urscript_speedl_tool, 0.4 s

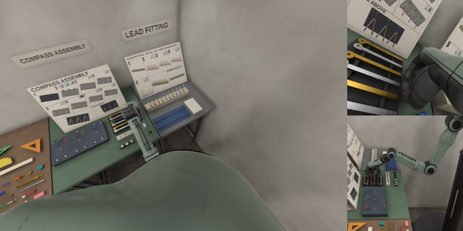R -288 733 495, -6 99 10, -32 -11 94, 1, tips 22 42 128, 24 70 131, 8 52 90, -13 48 80. Base. Head 14 56. Camera 1531, 0 83 56, 100 0 0

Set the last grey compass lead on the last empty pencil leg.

speedl(in_tool([0.001, -0.002, 0.011, 0.00, 0.00, 0.00]), a=5)
rq_move(254)
set_thumb([0.002, -0.001, 0.003])
set_index([0.000, 0.000, 0.000])
set_middle([0.000, 0.000, 0.000])
set_ring([0.000, 0.000, 0.000])
set_base([0.000, 0.000, 0.000])
set_head([0.00, 0.00])
